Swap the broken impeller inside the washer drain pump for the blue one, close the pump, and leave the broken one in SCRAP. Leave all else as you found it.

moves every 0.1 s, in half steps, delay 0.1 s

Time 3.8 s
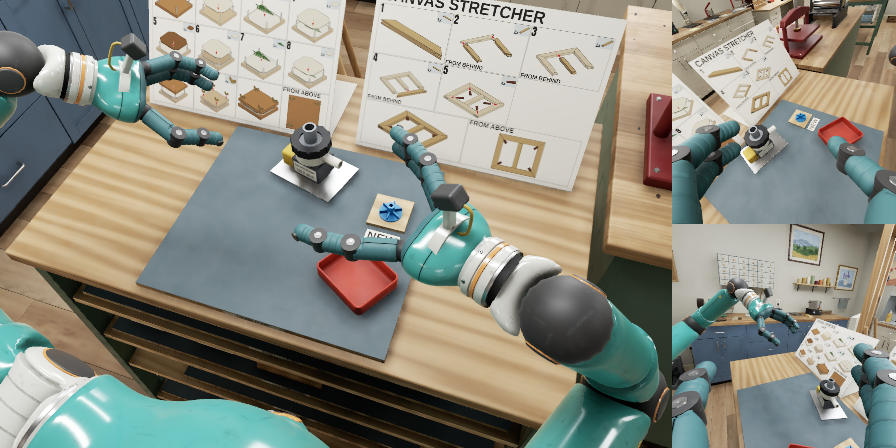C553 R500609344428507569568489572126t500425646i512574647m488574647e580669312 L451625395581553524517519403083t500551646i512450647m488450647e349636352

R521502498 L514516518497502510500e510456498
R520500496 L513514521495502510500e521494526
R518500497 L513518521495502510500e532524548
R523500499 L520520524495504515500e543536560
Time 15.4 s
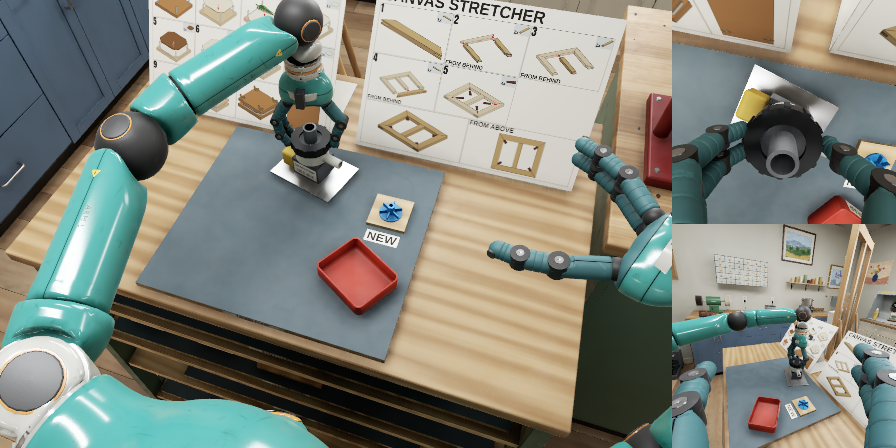C553 R547609338428508569568488572126t500425646i512574647m488574647e589679292 L482674431500600500598500478066t500543645i512460646m488460646e425630384

L497500499503390501500
L497500499502390499500
L497500499500390500500
L499500498500388500500
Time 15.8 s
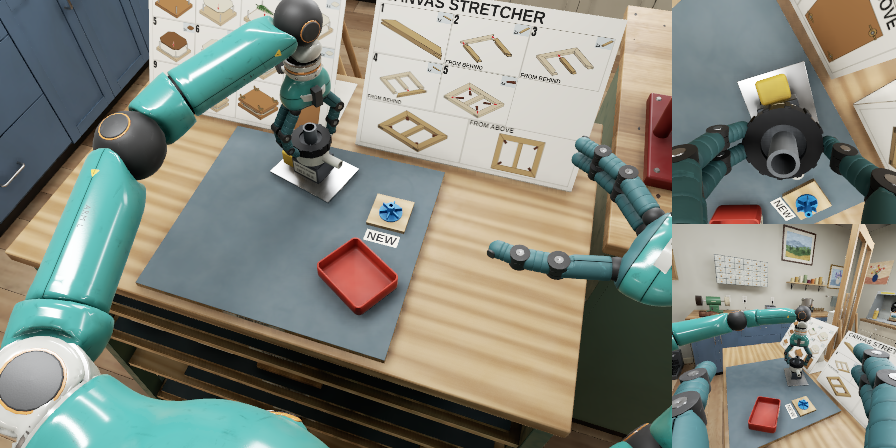C553 R547609338428508569568488572126t500425646i512574647m488574647e589679292 L482674431500600500583500556066t500543645i512460646m488460646e424630384

L499500498501390502500
L499500498500390500500
L499500498500390500500
L499500498500390500500
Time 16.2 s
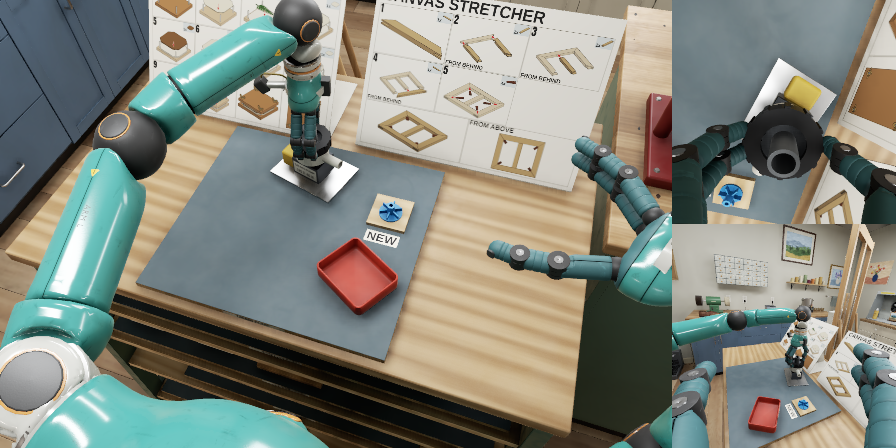C553 R547609338428508569568488572126t500425646i512574647m488574647e589679292 L482674431501600500505500600066t500543645i512460646m488460646e425630384

L499500498500390500500
L499500498500390500500
L501500497500390500500
L501500497500390500500e500490500
